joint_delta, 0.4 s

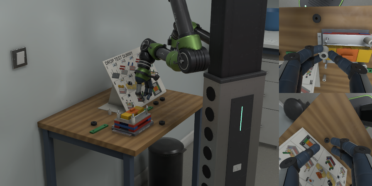R joints -31 -6 118 -23 -80 -146, 435 -57 211, 0 1 -100, -99 10 0, 22, tips 0 -20 146, 12 19 146, -12 19 147. L joints 0 -38 130 -32 -105 -70, 202 264 141, 4 -9 -99, -40 91 -10, 8, tips 0 13 145, 12 -13 146, -12 -12 146. Torso joints 822. Base. Camera -1474 1196 848, 83 -45 -34, -48 -88 0

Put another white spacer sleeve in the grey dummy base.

R500500500500500500501t500500500i500500499m500500500 L451480495500502561492t500497499i500503499m500504499 B500500500
